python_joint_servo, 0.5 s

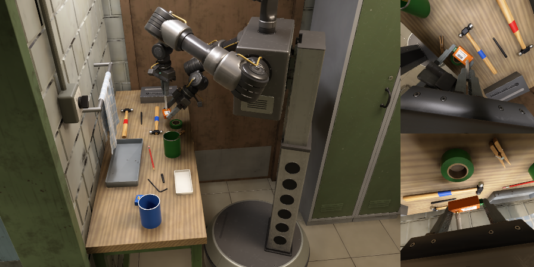R joints 55 29 -80 125 -55 -67 119, 482 -60 84, 64 35 -68, -49 87 0, 69. L joints 112 -16 -122 82 -55 26 68, 495 -79 180, 1 0 -100, 85 -53 1, 7. Torso joints 756. Base. Camera -58 1333 971, 22 -80 -56, -97 -26 -1
right.servo_j([0.957, 0.509, -1.394, 2.182, -0.965, -1.168, 2.083])
right.gripper.move(0.069)
left.servo_j([1.963, -0.280, -2.121, 1.423, -0.958, 0.459, 1.183])
left.gripper.move(0.007)
torso.move(0.756)
base.move(0.000, 0.000, 0.000)

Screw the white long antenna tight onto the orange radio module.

right.servo_j([0.949, 0.515, -1.393, 2.183, -0.935, -1.171, 2.052])
right.gripper.move(0.059)
left.servo_j([1.966, -0.280, -2.129, 1.426, -0.945, 0.462, 0.105])
left.gripper.move(0.000)
base.move(0.000, 0.000, -0.001)
